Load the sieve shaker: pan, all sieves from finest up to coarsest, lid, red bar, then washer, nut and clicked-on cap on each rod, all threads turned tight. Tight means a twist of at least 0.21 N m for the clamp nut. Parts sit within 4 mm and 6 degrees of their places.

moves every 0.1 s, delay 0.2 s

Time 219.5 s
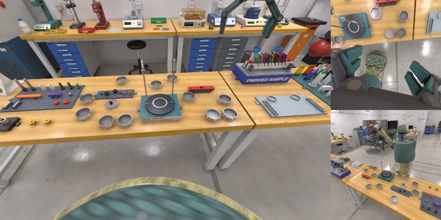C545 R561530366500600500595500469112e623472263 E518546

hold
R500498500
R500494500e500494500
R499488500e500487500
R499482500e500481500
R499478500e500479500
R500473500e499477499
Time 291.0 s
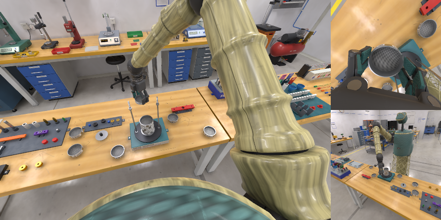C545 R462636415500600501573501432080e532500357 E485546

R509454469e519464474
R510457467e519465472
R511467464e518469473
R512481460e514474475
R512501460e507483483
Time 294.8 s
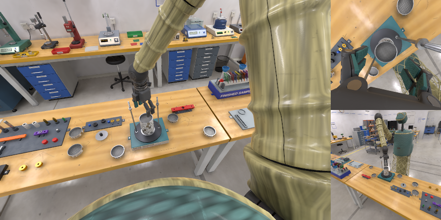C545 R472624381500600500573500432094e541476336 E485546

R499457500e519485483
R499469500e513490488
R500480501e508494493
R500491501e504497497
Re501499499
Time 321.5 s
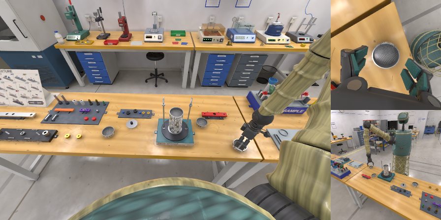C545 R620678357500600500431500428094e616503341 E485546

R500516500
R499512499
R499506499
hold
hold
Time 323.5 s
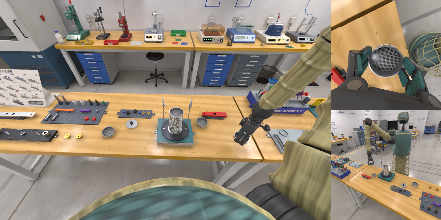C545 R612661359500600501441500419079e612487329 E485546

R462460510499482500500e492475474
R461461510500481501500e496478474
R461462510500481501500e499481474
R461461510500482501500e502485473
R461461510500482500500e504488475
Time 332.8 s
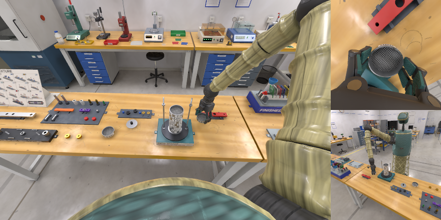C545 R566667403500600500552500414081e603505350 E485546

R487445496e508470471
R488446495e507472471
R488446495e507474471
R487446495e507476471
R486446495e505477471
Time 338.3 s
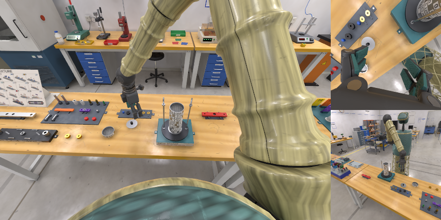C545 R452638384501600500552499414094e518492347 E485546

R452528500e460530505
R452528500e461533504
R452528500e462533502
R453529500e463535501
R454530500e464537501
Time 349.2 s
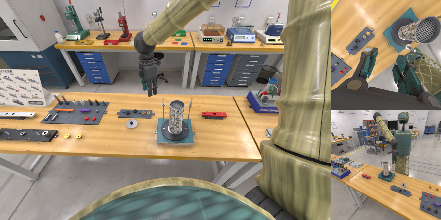C545 R476607394500600499552499414050e557482344 E485546

R471544507e464525521
R475547506e466527520
R477548506e467529519
R478550505e468531518
R479549506e469532516
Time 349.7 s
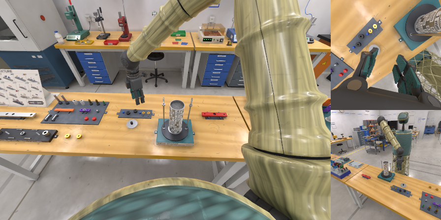C545 R459629398500600499552499414050e538496355 E485546

R479549506e469534515
R479549505e469536514
R479549505e470537513
R480549505e472538512
R483546505e475536510
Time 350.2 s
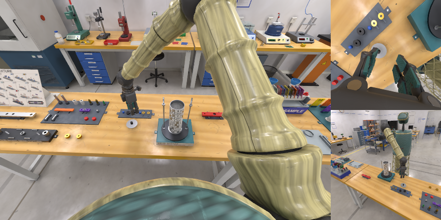C545 R447655401500600499552499414050e521515363 E485546

R488541504e480531507
R493530502e487523505
R497519501e493516504
R500509501e497506501
Re499501500
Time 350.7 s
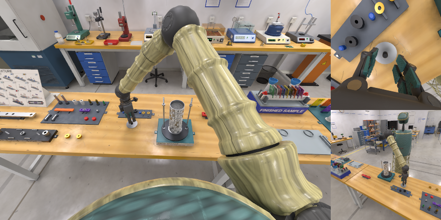C545 R440675403500600499552499414050e512530367 E485546

hold
hold
hold
hold
R499507499
R499515498
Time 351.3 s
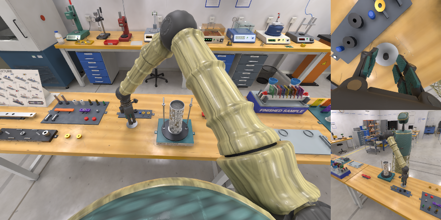C545 R440677403500600500552500414050e512530367 E485546

R499519499
R499517500
R500511499
hold
hold
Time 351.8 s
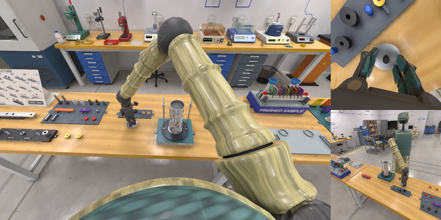C545 R439684403500600500552500414050e509536368 E485546

R500499500500500500460
R500500500500500500460
R500500500500500500460
R500500499500500500473
hold
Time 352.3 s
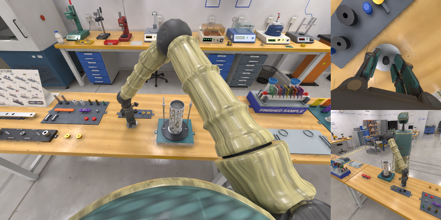C545 R439685403500600500552500414015e509536368 E485546

hold
hold
hold
R500493500e504496500
R501485500e507490499
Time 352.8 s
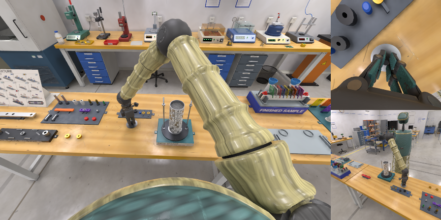C545 R439685403500600500552500414013e509536368 E485546

R505472499e511479497
R508461498e516471495
R514454497e522464493
R520452495e526461491
R525452494e530460489
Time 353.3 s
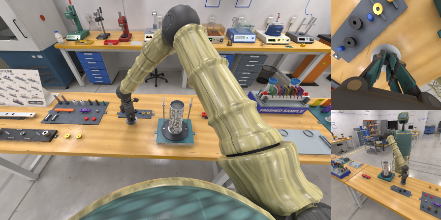C545 R443669402500600500552501414013e516523365 E485546

R527453493e533462488
R528453493e534464487
R528453494e535465486
R528453493e536467485
R528453493e536469483
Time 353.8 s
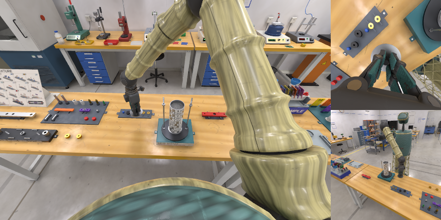C545 R457644399499600500552501414013e533502358 E485546

R528453493e536471481
R528453493e537472480
R528454493e537474479
R528454494e537476478
R527453494e537478477
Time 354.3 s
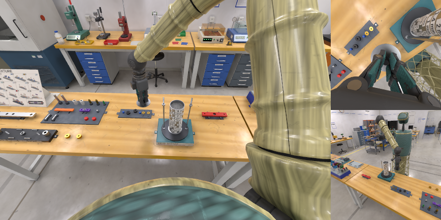C545 R472619395499600500552501414013e553486347 E485546

R528453493e538480476
R530455492e538482475
R533458492e539485475
R538466492e541488475
R544476490e543492476
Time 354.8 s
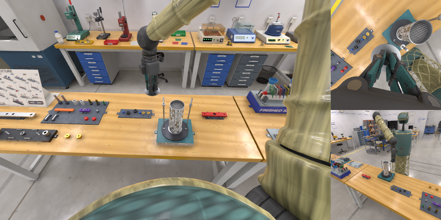C545 R490593390499600500552501414013e574475334 E485546

R548489489e543496478
R548503489e539501483
R541519490e530505491
R533531492e519508500
R521539495e507509508
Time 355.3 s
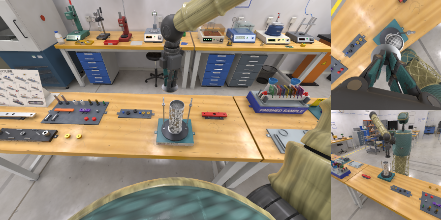C545 R512592385499600500552501414013e595474324 E485546

R511539497e497509513
R504530498e493507513
R500518499e494504509
R500508499e496502505
R500502500e499501501
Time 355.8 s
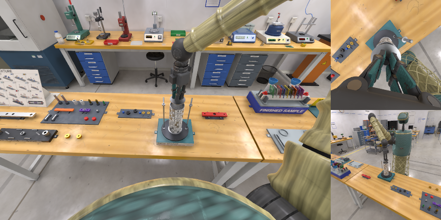C545 R518609383500600500552500414013e595478329 E485546

Re500501500
hold
R499500500
R499505499
R500510499
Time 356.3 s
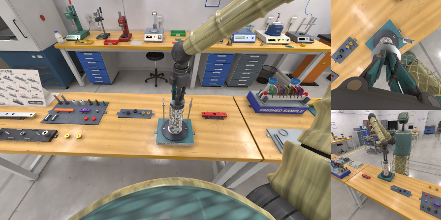C545 R518610384500600500552500414013e595478329 E485546

R500512500
R500512500e496504507
R499510500e497504506
R499508500500500500527e497503504
Re498501502
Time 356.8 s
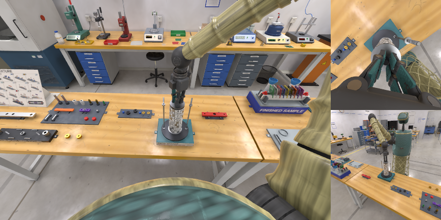C545 R518616384500600500552500414013e593480332 E485546

R500501499
hold
hold
hold
R499493500
R499484500e507496493
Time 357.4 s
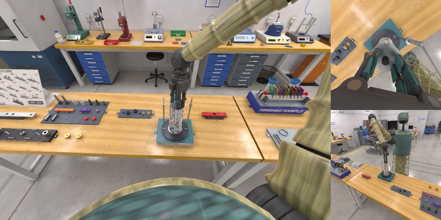C545 R518617383500600500552500414040e592480333 E485546

R501472500e512494486
R505463502500500500522e516492481
R513462506e522495480
R523469511e527499483
R534483518e529506488
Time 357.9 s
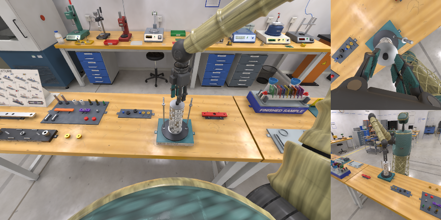C545 R519604384500600500552500414047e600477325 E485546

R542497522e529512494
R544510522500502499500e526515499
R543520522501505499500e521515503
R539529520500507499500e515515507
R536534518500509499500e510515510
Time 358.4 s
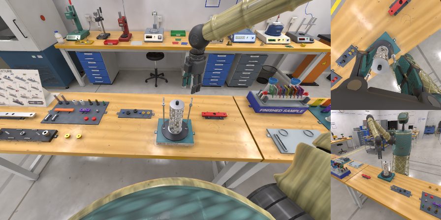C545 R539600394500600500550500413062e614483322 E485546

R534538517501509499500e507515512
R532541516501509500500e505516514
R531541515500510500500e504517515
R531541515500510499500e504519516
R531541516501509499500e505520516
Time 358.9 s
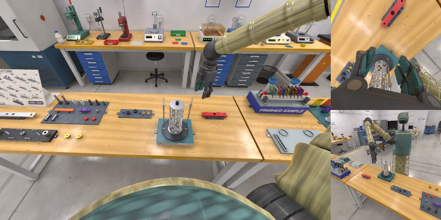C545 R558620404499600500535500406062e619493329 E485546

R531541515501509500500e504521516
R531540515501510500500e504522516
R531540515501510500500e505524516
R531540515500509499500e504525516
R531541515500509499500e504527517
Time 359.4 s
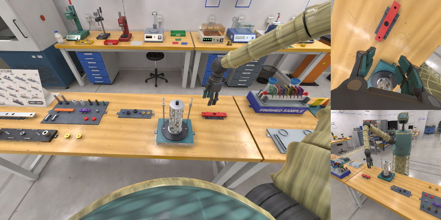C545 R576642412500600500518500402062e622505337 E485546

R530541516501509500500e505528516
R529540515501509500500e504528515
R525538512501508500500e502527514
R519534510501506500500e501524513
R511525506501503499500e500518510
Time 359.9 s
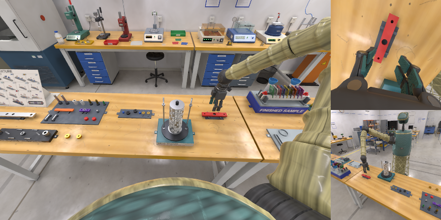C545 R592664420500600499501499400062e625520346 E485546

R505516503501501499500e498511507
R501508500
hold
hold
hold
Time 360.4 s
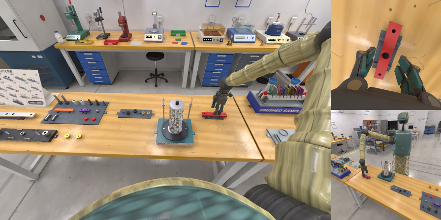C545 R597675423500600500497500400062e624526349 E485546

R499505500500500500490
R499511500
R499515500
R500516500
R500515499
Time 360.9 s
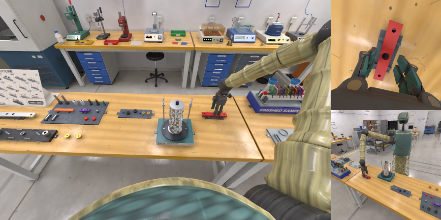C545 R597678423500600500497500400052e623529351 E485546

R500512499e501509503
R499506499
hold
R499499500
R499499500500500500468
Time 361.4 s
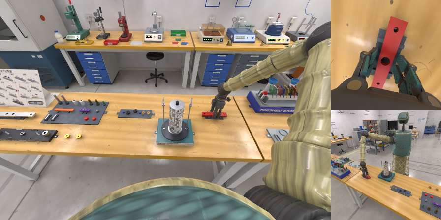C545 R597684423500600500497500400052e622532353 E485546

hold
hold
R500500499
hold
hold
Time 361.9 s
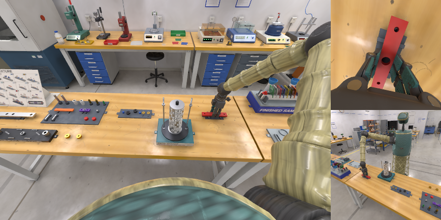C545 R597684423500600500497500400036e623532353 E485546

hold
R499493500
R498484499
R494470497
R489459494e502473486
R481453491e500468484
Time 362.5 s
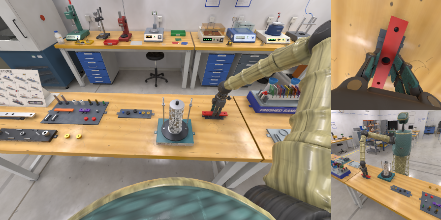C545 R596678422500600500497500400036e623527350 E485546

R475453488e495465484
R471454486e490464485
R468455484e490465484
R466455483e489467484
R466455483e488468484
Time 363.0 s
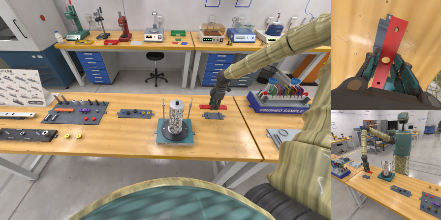C545 R583654416500600500497500400036e620509342 E485546

R466456483e489469483
R465456483e489471482
R466456483e488472482
R466455483e488473481
R466456483e489474481
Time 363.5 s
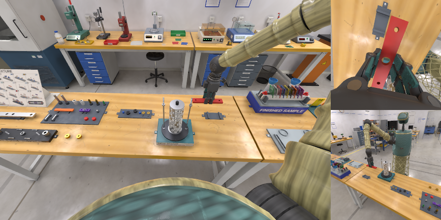C545 R565631407500600500497500400036e613492333 E485546

R465457483e488476481
R464459483e487477482
R462461482e485479484
R459465480e483479486
R456470478e479481488
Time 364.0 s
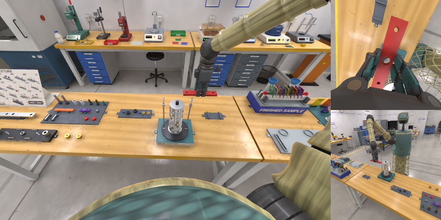C545 R547609398500600500497500400036e606479323 E485546

R453478477e475483492
R453486477e473486496
R458496480e474490501
R467506483e477495506
R480512489
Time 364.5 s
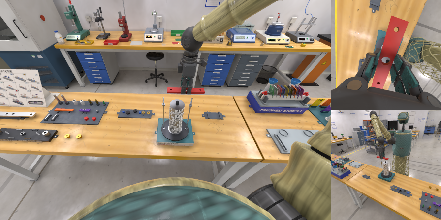C545 R524599386501600500497500400036e592470319 E485546

R490512495
R496508498
hold
hold
hold
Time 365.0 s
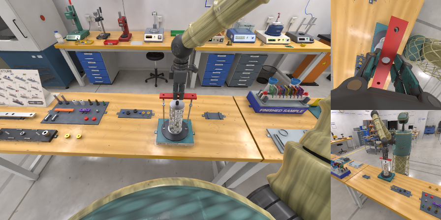C545 R518604383500600500497500400036e587470322 E485546

R499501500
R499504501
R499505500
R500505500
R500507499
